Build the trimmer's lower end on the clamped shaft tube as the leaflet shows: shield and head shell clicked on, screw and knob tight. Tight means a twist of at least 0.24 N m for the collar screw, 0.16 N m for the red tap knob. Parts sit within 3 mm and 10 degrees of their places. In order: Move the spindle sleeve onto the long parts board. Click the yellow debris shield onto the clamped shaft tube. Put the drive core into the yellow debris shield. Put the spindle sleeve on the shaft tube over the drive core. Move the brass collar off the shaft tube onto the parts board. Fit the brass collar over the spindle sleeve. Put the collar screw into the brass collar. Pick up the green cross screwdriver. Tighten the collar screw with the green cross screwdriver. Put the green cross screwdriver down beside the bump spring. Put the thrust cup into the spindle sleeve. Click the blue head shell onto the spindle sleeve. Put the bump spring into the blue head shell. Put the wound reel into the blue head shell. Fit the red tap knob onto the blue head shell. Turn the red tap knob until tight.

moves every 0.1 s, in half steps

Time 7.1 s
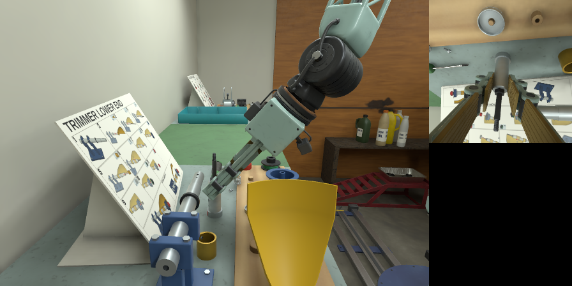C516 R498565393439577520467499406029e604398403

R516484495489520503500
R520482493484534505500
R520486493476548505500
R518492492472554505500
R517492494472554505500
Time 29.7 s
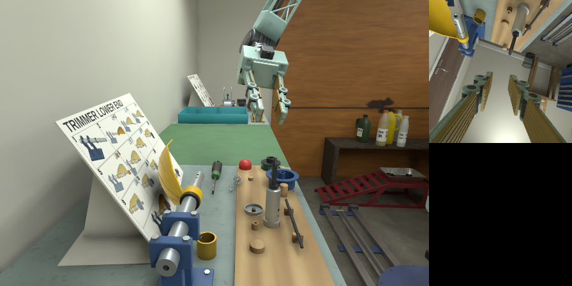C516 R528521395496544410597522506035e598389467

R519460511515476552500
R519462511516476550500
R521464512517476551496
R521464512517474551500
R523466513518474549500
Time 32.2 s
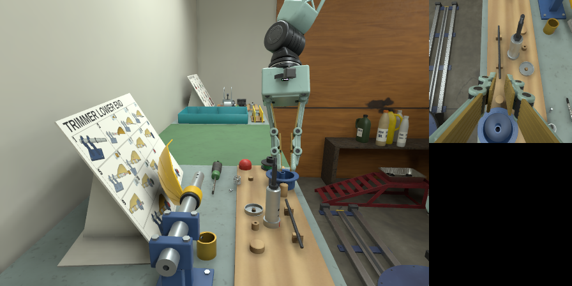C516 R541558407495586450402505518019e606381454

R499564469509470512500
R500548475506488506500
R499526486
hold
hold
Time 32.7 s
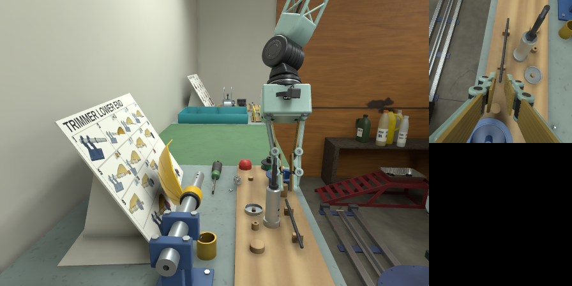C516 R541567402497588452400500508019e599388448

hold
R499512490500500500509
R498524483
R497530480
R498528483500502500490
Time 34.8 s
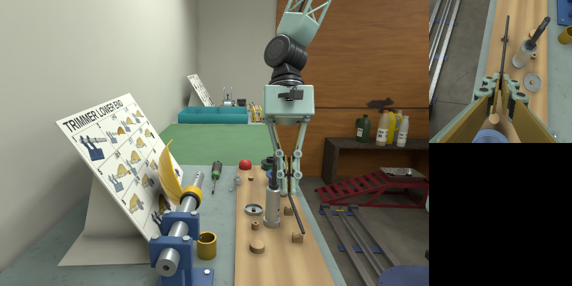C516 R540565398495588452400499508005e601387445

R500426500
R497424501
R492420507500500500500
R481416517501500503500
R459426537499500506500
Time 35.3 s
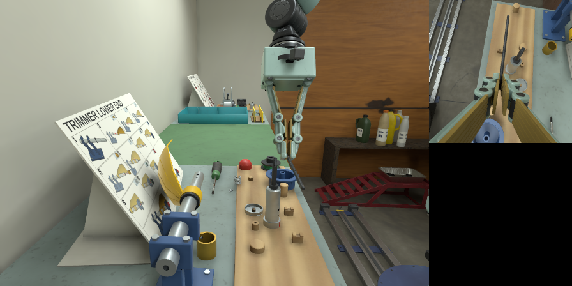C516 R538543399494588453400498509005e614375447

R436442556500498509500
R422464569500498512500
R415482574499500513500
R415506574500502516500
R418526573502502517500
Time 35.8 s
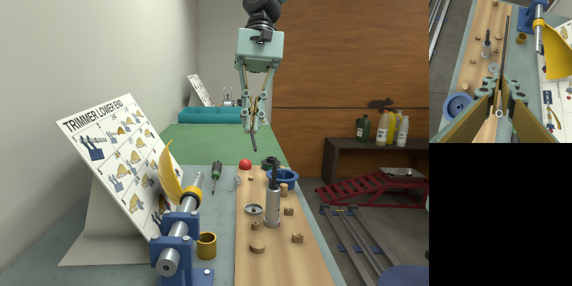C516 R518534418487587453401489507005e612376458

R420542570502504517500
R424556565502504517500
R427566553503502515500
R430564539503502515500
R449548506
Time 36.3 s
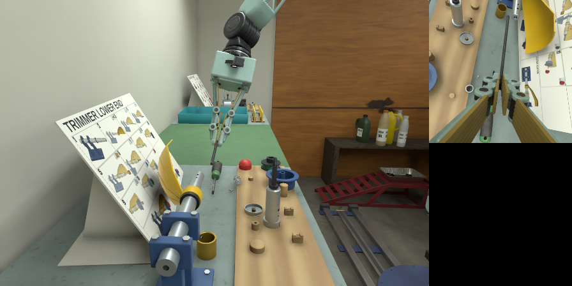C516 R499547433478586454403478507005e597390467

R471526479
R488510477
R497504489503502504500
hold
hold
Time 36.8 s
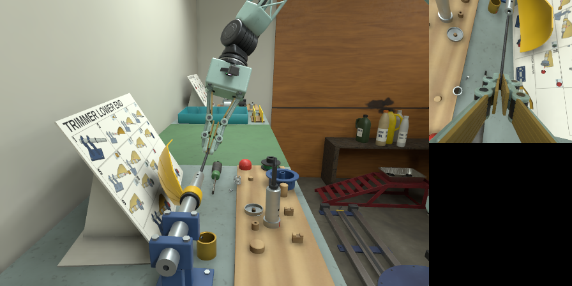C516 R493552430473585455404474508005e595392465

hold
R500500496
R499500490497500501500
R500500488
R500500488
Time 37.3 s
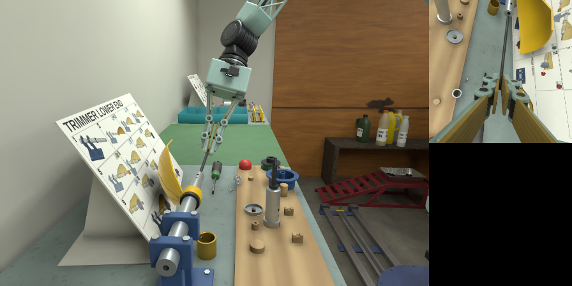C516 R493552429473585455404474508005e595393464

R500498488
R499500490
R499500490
R499500493
R500500496
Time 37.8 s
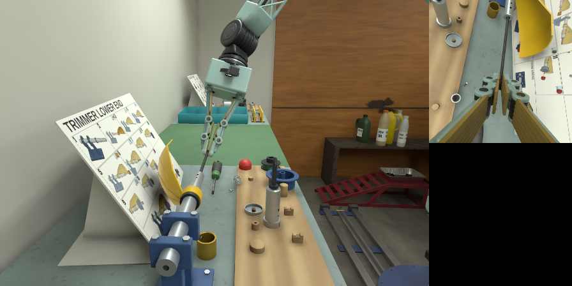C516 R493552426473585454404474508005e595393463

hold
hold
R499500486
R497500469
R495500451
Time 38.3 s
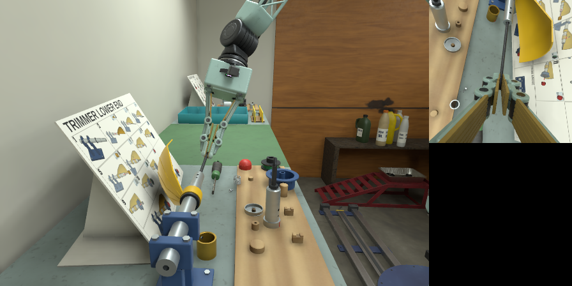C516 R493552422473585454404474508005e594393461

R494498442
R494498433
R493500427
R494500425
R495500431
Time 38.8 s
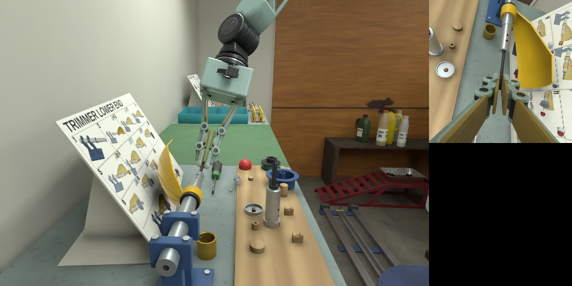C516 R491552402474585455404474508005e594394449

R496500442
R496500454
R495500468
R498500478
R499500490
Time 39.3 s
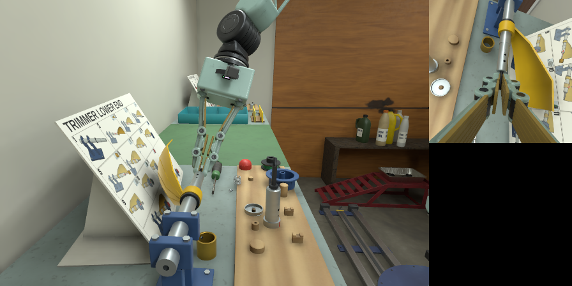C516 R490552392473585455404474508005e594395442

hold
hold
hold
R501500498500502500510
R501500498500502500508
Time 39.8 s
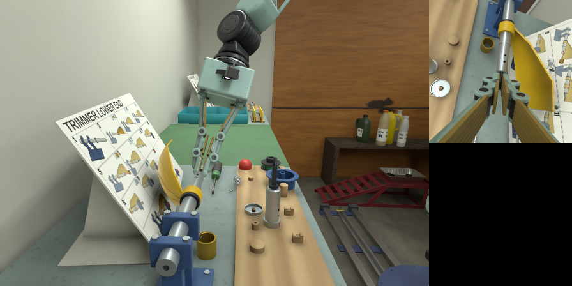C516 R490552392473585454404474508005e594395442

hold
hold
R501500503
R501500514
R501500523
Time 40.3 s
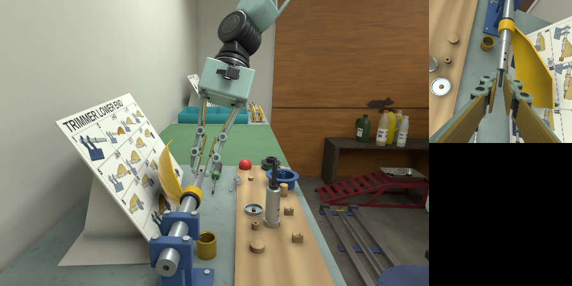C516 R490552394473585455404474509014e594395443

R502498529
R501500526
R502500517
hold
hold
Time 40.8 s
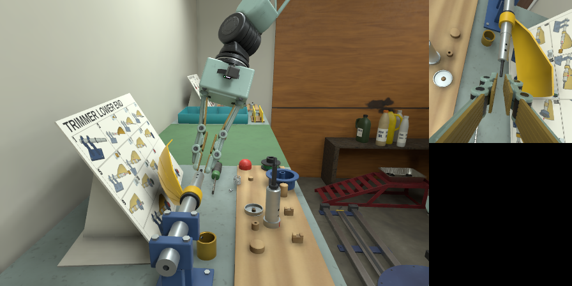C516 R491552398473585454404474509014e594394446

R500500500500500500486
hold
R500500500
hold
hold
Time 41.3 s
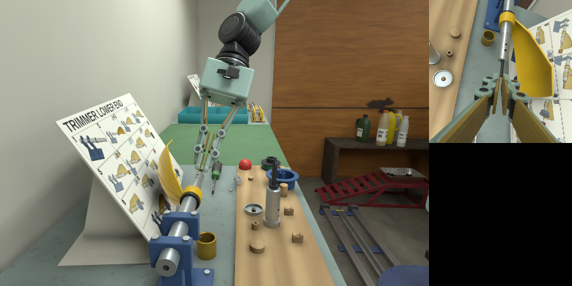C516 R491552398473585454404474509004e594394446

hold
hold
R499500493
R498500483
R498500478
R499500481
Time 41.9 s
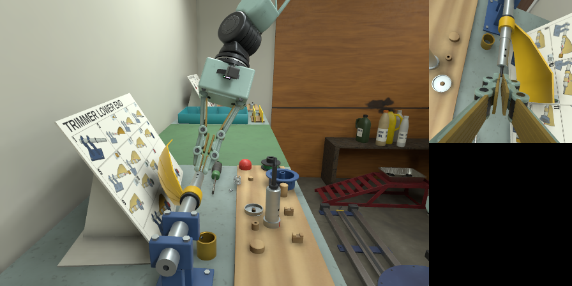C516 R491552394473585454404474509004e594395444

R498500483
R498500483
R498500487
hold
hold
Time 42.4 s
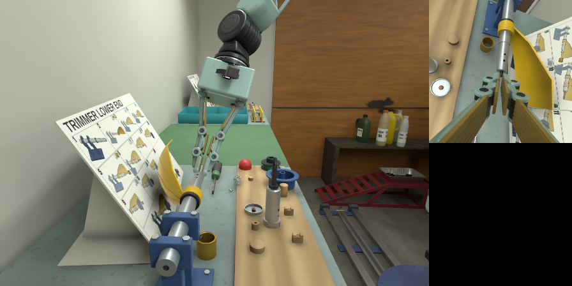C516 R490552392473585455404474509004e594395442

R499500497498500499510
R499498497500500500508
hold
hold
hold
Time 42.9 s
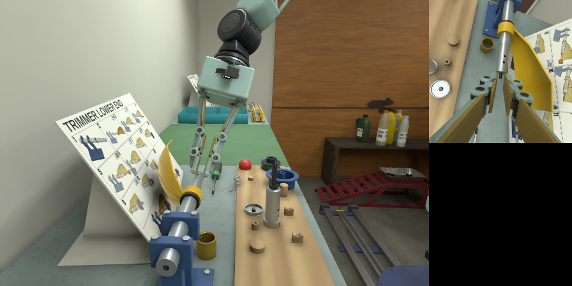C516 R490552392473585455404474509014e594395442

R502500501
hold
hold
hold
R508484498500506496500
R516470495500512488500
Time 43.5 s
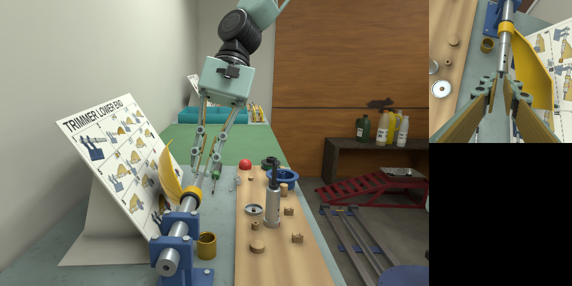C516 R491551392473585455404475511014e595394442

R526472490503520483500
R532488488506528478500
R537496487507530476503
R535496487508532477500
R529498489510532478505
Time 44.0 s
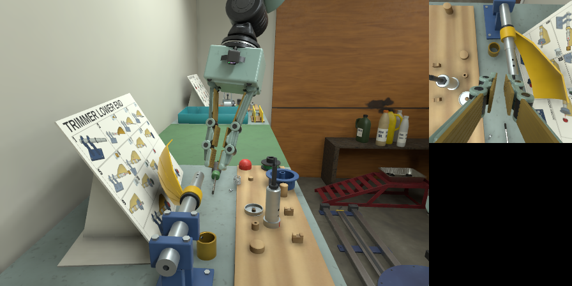C516 R499547389479590463406491532017e601388436

R527500488513532482500
R528502491513534485500
R528502491514534487505
R525500491515536490500
R524500490515536490500
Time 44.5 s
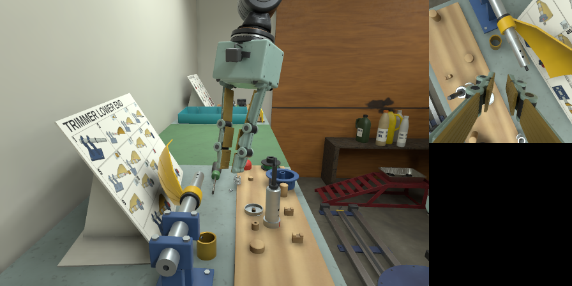C516 R507547386483597481422499563026e606386427

R525500491516536493505
R523502492515536497500
R524500490515538502505
R523500492514538503500
R524502490515536506500
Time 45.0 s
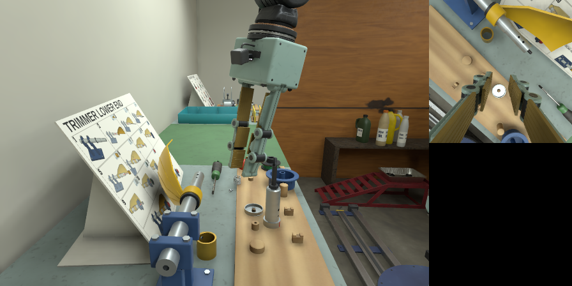C516 R514547384481598499449491586036e611384417

R523502492514536508505
R524502490512536511500
R525500493511534513500
R525500491510534515505
R524500490508534518500
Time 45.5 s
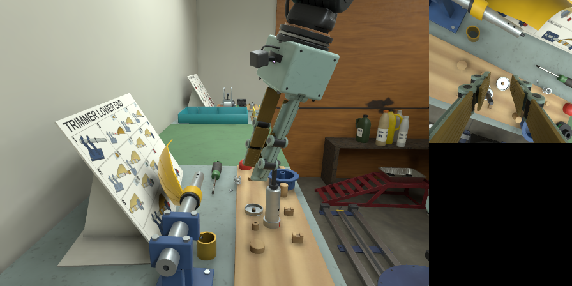C516 R520547382472595516482478596046e617383407

R522500489505532519500
R525500491504530521505
R525500491502530522500
R526500490501528523505
R525500491498528524500
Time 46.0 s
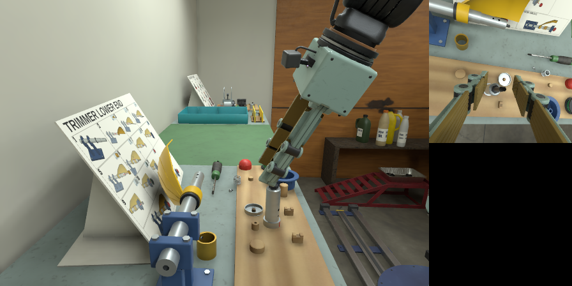C516 R526547379461588527512476596054e624382398

R527502488493526526500
R531502490493524526500
R535502487489522524500
R536504486486520524500
R530510492488518521503
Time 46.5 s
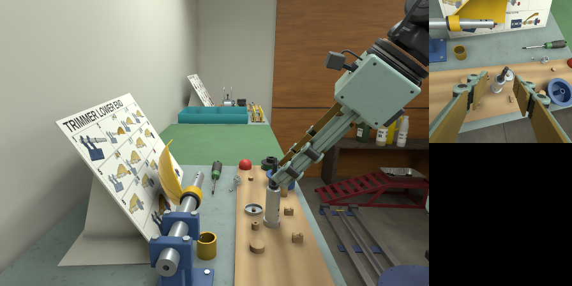C516 R535547376448580530538490592056e631381390

R518522496489514515500
R506522501493508508500
hold
R501500498
hold
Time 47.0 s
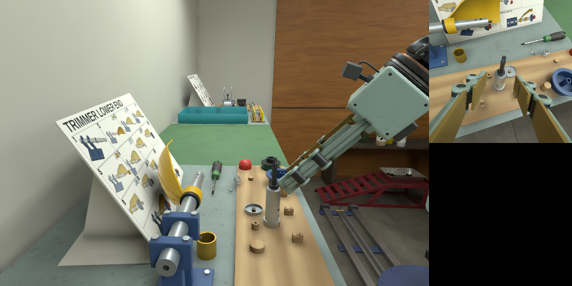C516 R538551375442576529546500589059e631383387

hold
hold
R490514506
R482530511500496500500
R474542513
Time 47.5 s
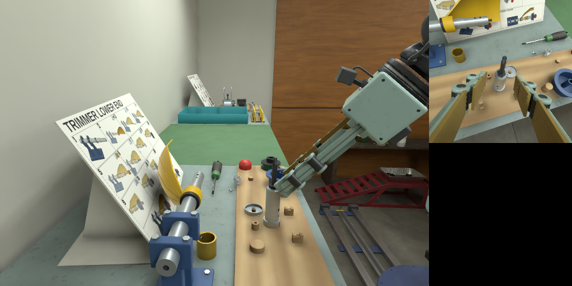C516 R536554376442576529545500590059e628385387

R475540516500496500492
R474534513
R480526512500500500484
R487516507
R494510503
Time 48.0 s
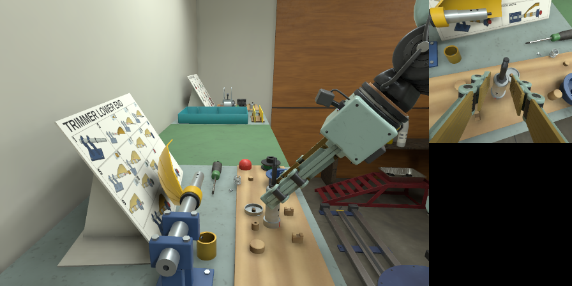C516 R530562379442576529544499590043e620392387

R497504501
R500502500
hold
R500500500500498500489
hold
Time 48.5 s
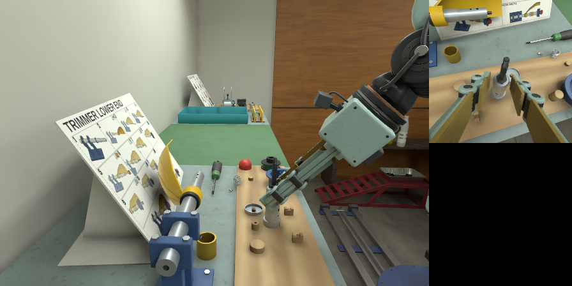C516 R530563380442576528543499590043e620392387

hold
R500502500
R500502500500500500486
hold
R500500500
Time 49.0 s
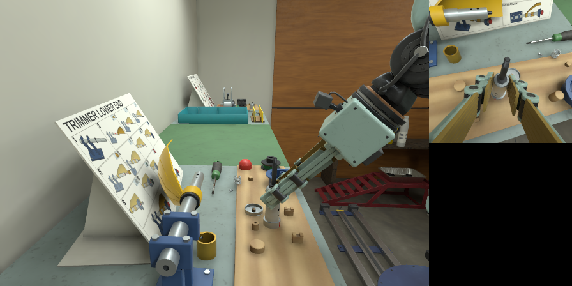C516 R530563380442576528543499590029e620392387

hold
hold
hold
R491484509490506497500
R480468519481510494500
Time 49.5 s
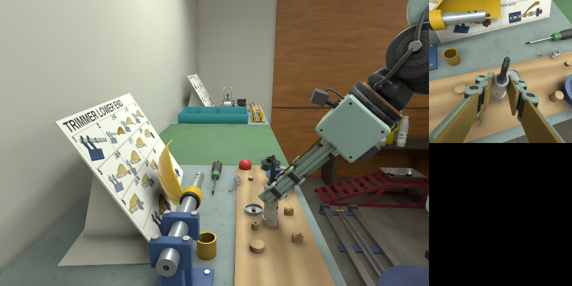C516 R528561381444578527546503589029e620391388

R469470535467514486500
R459480541457520483500
R462488536460518482500
R473490524468512487500
R479492518474512493500
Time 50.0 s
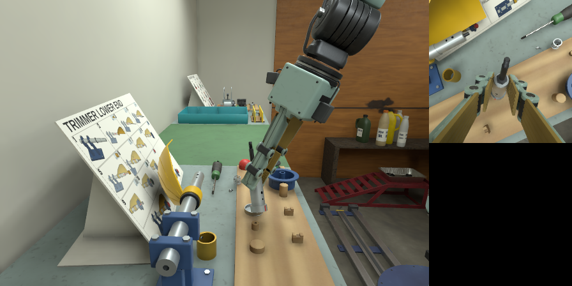C516 R521557389458590508559521578029e615383411

R482494515480510495500
R486494513482508495500
R488496509485508494500
R490498510485506494500
R491498509487506495500
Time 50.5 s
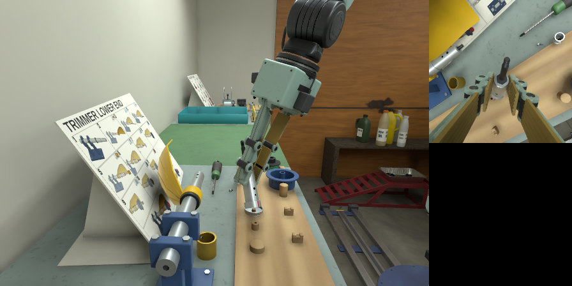C516 R516557392464593496567530568029e612382420

R490498510487506495500
R493500508487506495500
R492498509487506495500
R491498509487506495500
R491498509487506495500
